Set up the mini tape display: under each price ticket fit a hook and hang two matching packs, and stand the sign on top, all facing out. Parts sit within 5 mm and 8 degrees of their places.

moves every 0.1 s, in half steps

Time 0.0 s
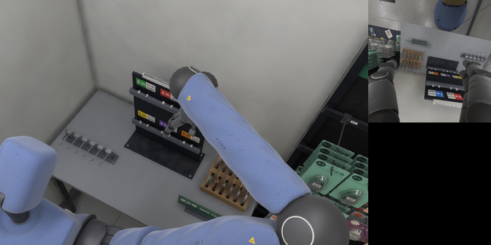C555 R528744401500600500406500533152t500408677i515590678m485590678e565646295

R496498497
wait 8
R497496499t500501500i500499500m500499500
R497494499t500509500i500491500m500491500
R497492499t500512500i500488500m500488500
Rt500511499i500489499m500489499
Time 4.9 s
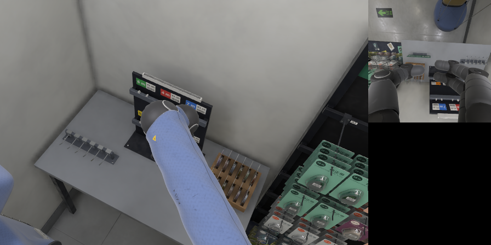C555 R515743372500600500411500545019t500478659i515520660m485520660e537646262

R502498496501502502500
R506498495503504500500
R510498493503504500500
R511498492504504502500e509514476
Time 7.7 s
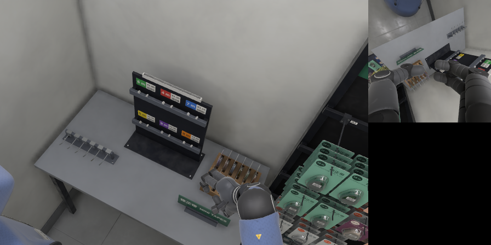C555 R546771365468585542452448570019t500478659i515520660m485520660e565717220

R487542530507504512500e527588510
R482540533505502514500e529588518
R477540540505502514500e525578524
R473538545505500514500e522564526
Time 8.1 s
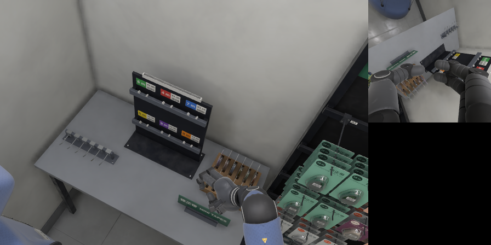C555 R543781372460579546460440569019t500478659i515520660m485520660e572737225

R467536547504500512500e521560532
R463534550504500512500e519558536
R458532551504498512500e517552537
R455528551504496509500e517542540
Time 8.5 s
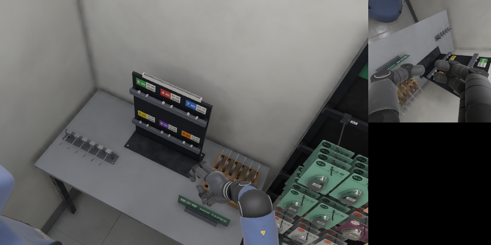C555 R535790383452573548466434567019t500478659i515520660m485520660e578753235

R451528551503496508500e516538545
R446528555502496509500e516546555
R443524555502494509500e515542556
R444520552502494509500e512532553
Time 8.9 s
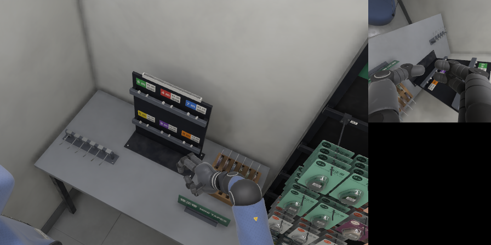C555 R524796395446569547468431564019t500478659i515520660m485520660e582764249

R440516550500494507500e511534559
R439514548501494504500e510532560
R437514547501494504500e509524558
R438512544501492504500e508516561
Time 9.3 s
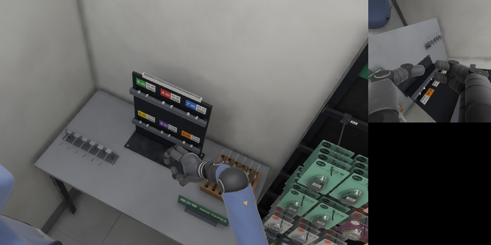C555 R511800406440566545468429563019t500478659i515520660m485520660e585771265

R438510544500492503500e507516562
R438508541500494503500e505512564
R439508535498494501500e504506559
R441506531500492500500e502508556
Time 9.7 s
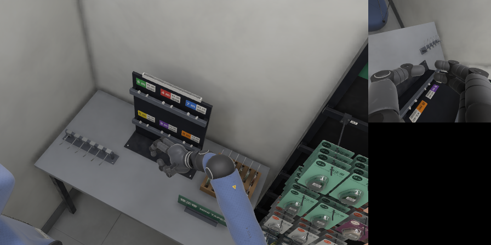C555 R498803415436565541466429561019t500478659i515520660m485520660e586773281

R442504529500492500500e500506557
R445504526499494498500e501498554
R448506524499494498500e500496550
R451504521499494498500e499494546
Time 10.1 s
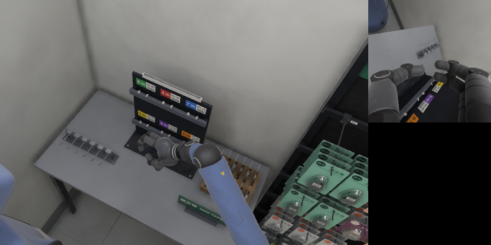C555 R486805421434566536462430560019t500478659i515520660m485520660e586774294

R453502520499494498500e498496544
R456502518499494498500e497496542
R461502514499496498500e496496535
R462502513499496498500e497496532
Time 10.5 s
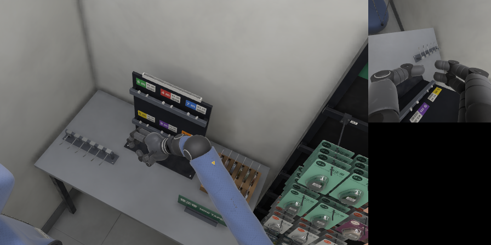C555 R477806426433567533459431559019t500478659i515520660m485520660e585772305

R467502509500496497500e497492530
R472502509500496497500e498492524
R475500506499496498500e497494522
R476502505e498496517
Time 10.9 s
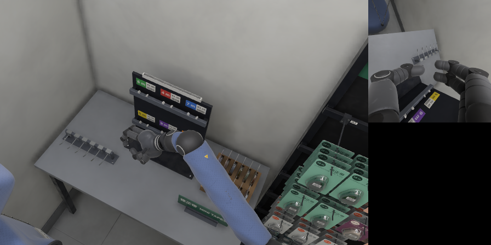C555 R471807428433568530456432558019t500478659i515520660m485520660e584771313

R481500504499498498500e498496511
R485498504e498496511
R490498503
R493500500
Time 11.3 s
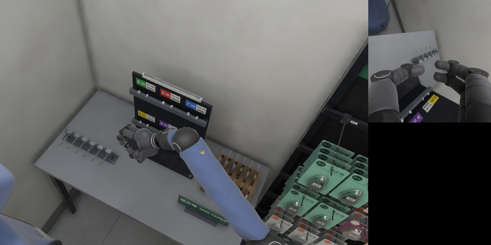C555 R468808429434569529455432558019t500478659i515520660m485520660e584769316

hold
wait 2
R494498499
R491500502500498497500
R485500504e498494511
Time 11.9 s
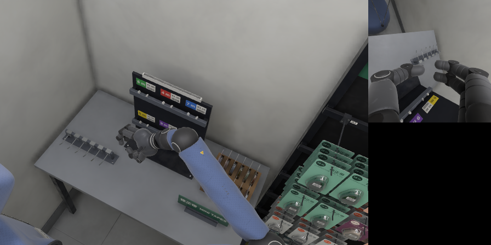C555 R467808429434569529455432558019t500478659i515520660m485520660e584770317

R476502505499498498500e497488520
R470504507499496496500e494490529
R464506509499494496500e491488539
R458506511498494494500e491482542
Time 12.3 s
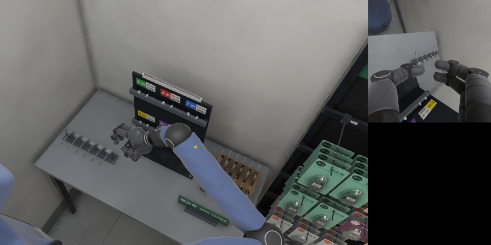C555 R461809431434571526451434557019t500478659i515520660m485520660e582767324

R453508510497494492500e487480552
R448510511498494491500e485472556
R447512509499494488500e481468562
R446516508499492488500e477466567
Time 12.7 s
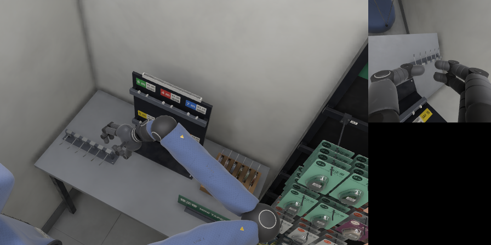C555 R452812433437575522445437556019t500478659i515520660m485520660e578761338

R446518508498492487500e474458569
R448520507498492487500e473452568
R450520507498492484500e467450569
R454520505500492483500e465444566
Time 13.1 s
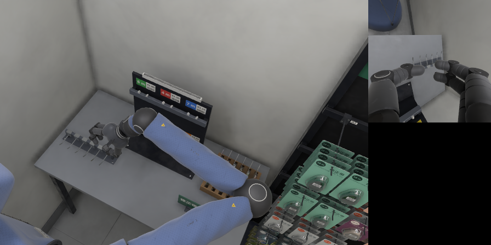C555 R441817435443581517436444553019t500478659i515520660m485520660e571750354

R457524502498492481500e460444567
R464524502498494481500e457440562
R471524502500494480500e457442557
R476524501502494479500e453440555
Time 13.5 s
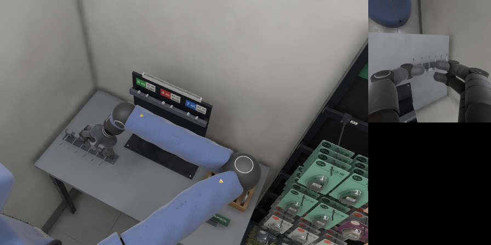C555 R432824436456589513425456549019t500478659i515520660m485520660e561737369

R481522502501496482500e455442546
R488522501501496482500e454446542
R493520500501496482500e456448538
R496518501501496482500e456450535
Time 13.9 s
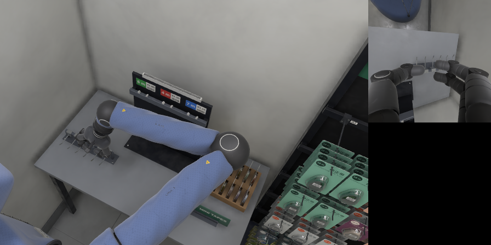C555 R429829436468594512418466546019t500478659i515520660m485520660e551724379

R498514501502498483500e462456529
R501512502502498486500e467462522
R501510502502498489500e473472518
R501508502500498490500e476476515
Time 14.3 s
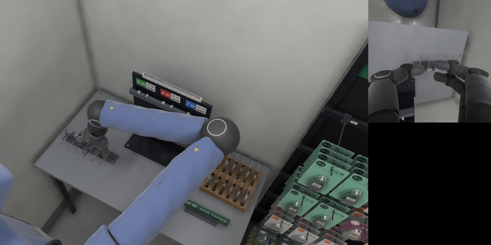C555 R430833437478597513414474544019t500478659i515520660m485520660e543715385

R503506500501500492500e483482510
hold
hold
hold
hold
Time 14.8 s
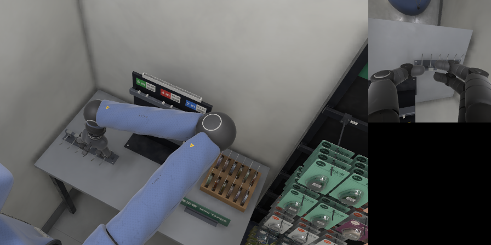C555 R431834437481597514413477544019t500478659i515520660m485520660e540712386

R500510503
R502524509499498498500
R506542518
R511558524e501540512
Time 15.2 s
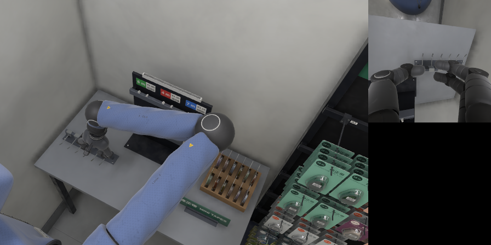C555 R431837438482597513413478543019t500478659i515520660m485520660e540716388

R512572526e502550513
R513572528e502554513
R508564521
R505556514502500499500
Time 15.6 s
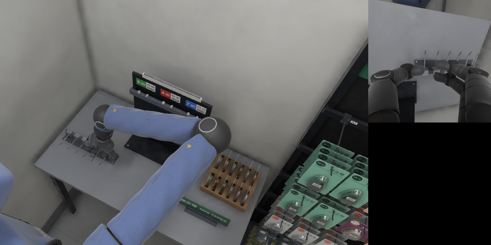C555 R435853445482598512413478543019t500478659i515520660m485520660e540727391

R502542506
R498528501
R498516501
R499510498
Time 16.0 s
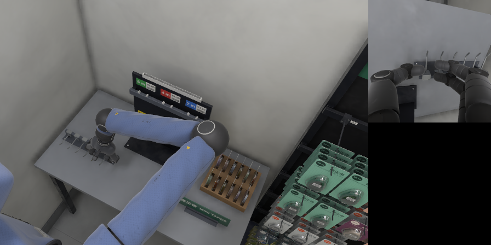C555 R435862446482597513412478543019t500478659i515520660m485520660e539733393

R499504498
hold
hold
hold
R497512500e501508502
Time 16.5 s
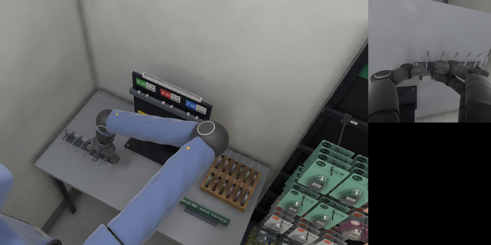C555 R435863446482597513412478543019t500478659i515520660m485520660e540734393

R497528500e496520505
R496538501e501530504
R496538501e502532503
R497530500503500500500e500526503
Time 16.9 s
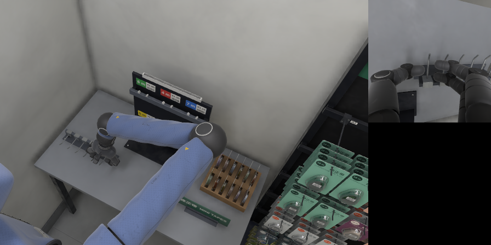C555 R435871446482597513412478543019t500478659i515520660m485520660e539738394

R498526497
R499512498
hold
R497498500
Rt500505500i500496500m500496500
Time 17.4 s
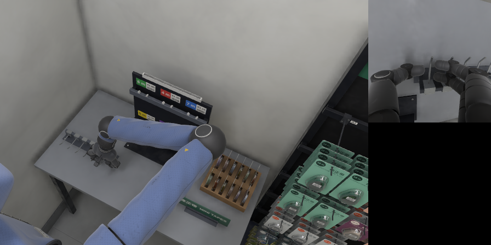C555 R435875446482597514413477543019t500478659i515520660m485520660e539741394

Ri500495500m500495500
Rt500505500
Rt500504500i500495500m500495500
Rt500503500i500495500m500495500
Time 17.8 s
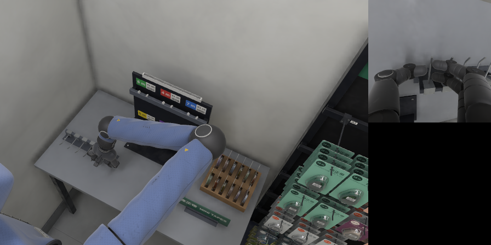C555 R435875446482597514413477543009t500484659i515515660m485515660e539741394

Rt500503500i500495500m500495500
Rt500504500i500495500m500495500
Rt500504500i500499500m500495500
Rt500501500i500501500m500501500
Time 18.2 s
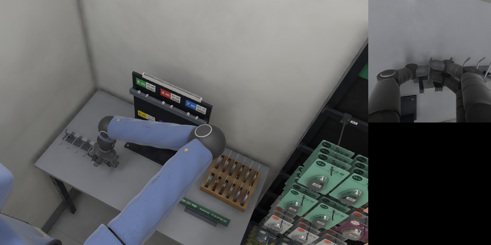C555 R435875446482597514413477543000t500488659i515510660m485510660e539741394

Rt500502497i500497498m500497498
Rt500506495i500493496m500494496
Rt500509494i500490495m500491495
Ri500492496
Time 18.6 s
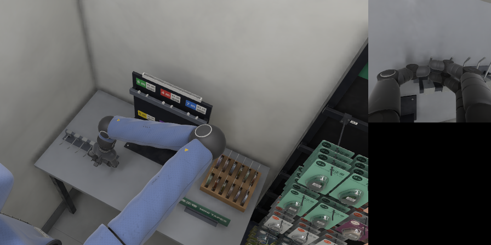C555 R435875446482597514413477543000t500489657i515509659m485509659e539741394

Rt500505498i500493497m500494497
R499498498t500503499i500496499m500497499
R499494498t500501500i500498500m500499500
R499484498t500501500i500499500
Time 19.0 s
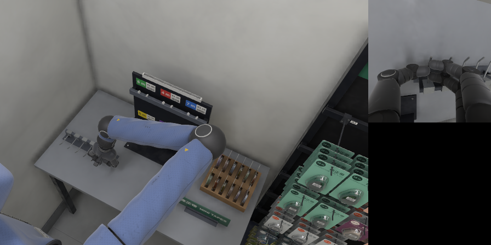C555 R435874446482597514413477543000t500489658i515508659m485508659e539741394

R497474500
R497466500i500498500m500498500
R502460499499500498500t500502499
R519448498t500503498i500498499m500498499e512462483
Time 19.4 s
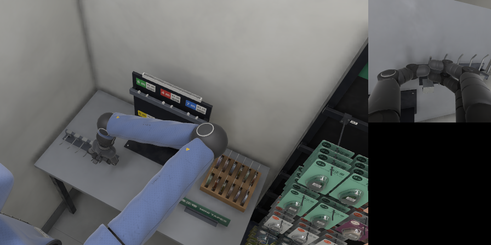C555 R435867446482597514413478543000t500489658i515508660m485508660e539736393

R539442499499500496500t500504498i500497499m500497499e520448473
R564446495498500494500m500497498
R582456493t500505497i500496498m500496498
R592460493498500497500t500506497
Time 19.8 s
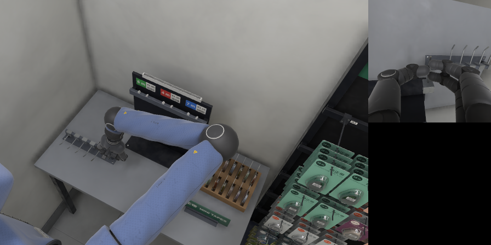C555 R449856445485598513412480543000t500489658i515508660m485508660e547726384

R596466491i500495498m500495498e546468438
R596468491499500496500i500495497m500495497e545470437
R596468491498500494500t500507496i500494497m500494497e545478437
R594472492e541484437
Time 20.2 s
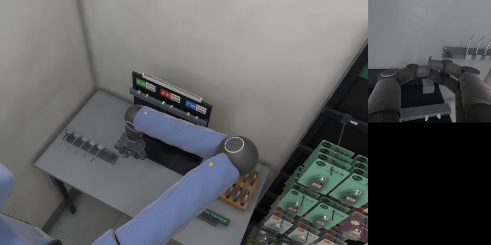C555 R471850443487598512411483543000t500489659i515508660m485508660e558720369

R597470493499500496500t500508495i500493496m500493496e538484437
R596472491499500496500e535486439
R596470491e530486440
R596472491498500497500t500510494i500492495m500492495e529488441
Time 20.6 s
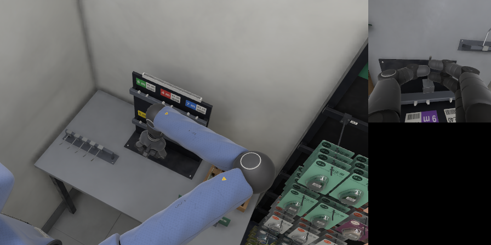C555 R491844442489599512411485543000t500489659i515507660m485508660e566716354

R596472491499500496500e525488444
R597472493498502494500e523488448
R592472493498500494500e518490454
R582478496498500494500e512492466
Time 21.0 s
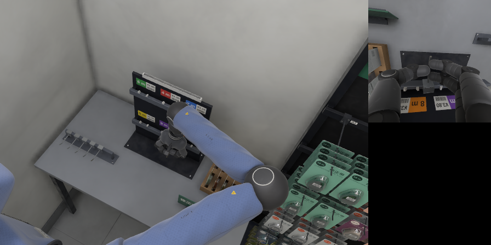C555 R515838440492599510411488543000t500489659i515508660m485508660e571713342

R569488499497500492500e505494484
R542502509
R518514517
R504514515
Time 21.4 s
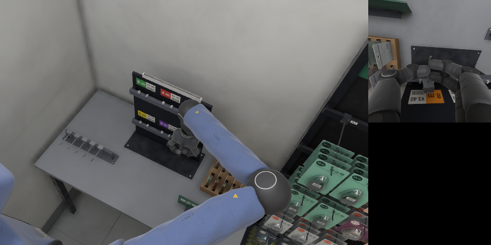C555 R526839442494599509410491544000t500489659i515508660m485508660e572713341

R499506508
R500500503
hold
R497496500502500499500
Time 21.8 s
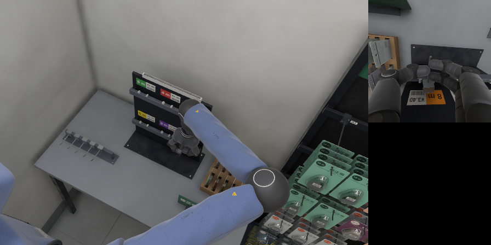C555 R527840443495599509410491544000t500489659i515508660m485508660e571713342

hold
R497498500
hold
hold
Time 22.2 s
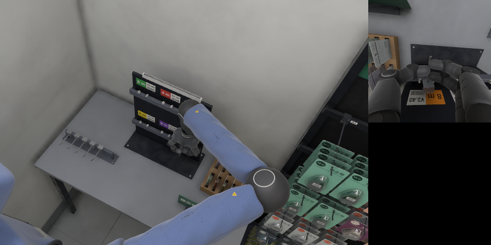C555 R527840443495599509410492543000t500489659i515508660m485508660e572714342

R499500498501500502500
R497502500504500505500
R498504501506500508500
R500506500506500508500
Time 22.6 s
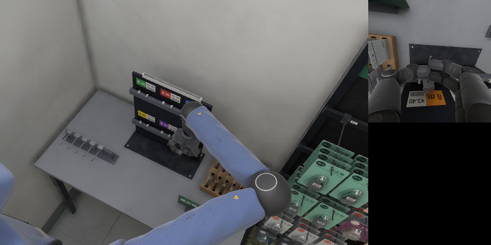C555 R527841443492599512411488543000t500489659i515508660m485508660e573716340

R500506500506500508500
R498506501506500508500
R498508504505500506500
R501510504504500505500
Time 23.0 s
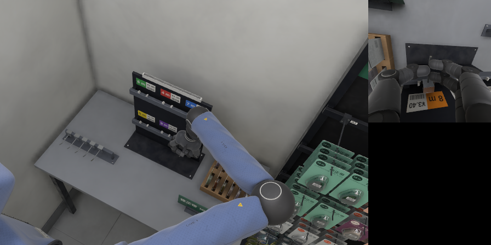C555 R527843444486598515412481543000t500489659i515508660m485508660e576720336

R501510504
R502510506
R499514506e499508508
R501516504e497506510
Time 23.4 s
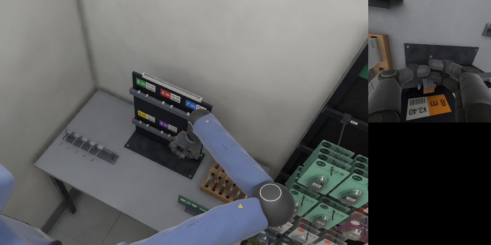C555 R527847444485598516412479543000t500489659i515508660m485508660e576722336

R500516503500500500500
R500516503t500508495i500493496m500493496
R500518503t500503499i500497499m500497499
Rt500499501i500500501m500500501
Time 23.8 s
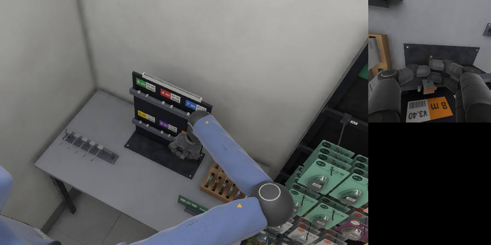C555 R527848444485598516412479543000t500490657i515508659m485508659e576722336

Rt500497501i500502501m500502501
Rt500496501i500503501m500503501
Rt500495501i500504501m500504501
Rt500489502i500511501m500511501
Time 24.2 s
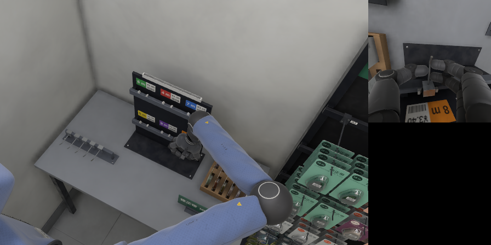C555 R527851445485598516412479543004t500485658i515512660m485512660e576723337

Rt500491500i500510500m500510500
Rt500496500i500506500m500506500
hold
hold
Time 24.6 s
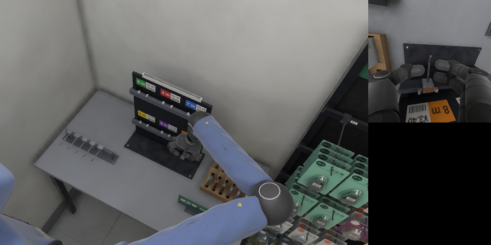C555 R527850444485598516412479543020t500478659i515520660m485520660e576723337

hold
hold
hold
R497482490
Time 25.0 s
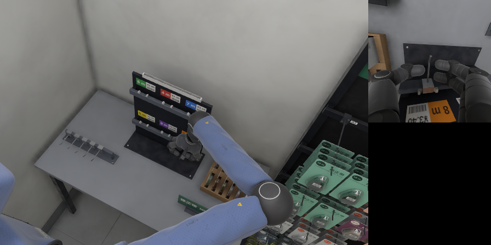C555 R527850444485598516412479543020t500478659i515520660m485520660e576723337

R492470483
R474462482
R450462487
R425472496498500501500e488486524
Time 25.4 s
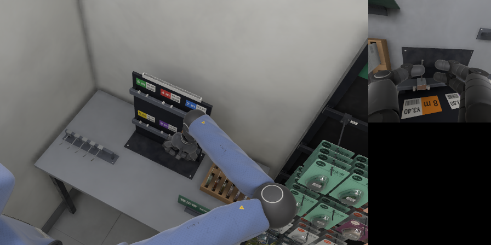C555 R520842441485597516412479543020t500478659i515520660m485520660e576720334

R404488504e481490544
R396500508e476502558
R393508507498500501500e475508561
R399512508e472510563
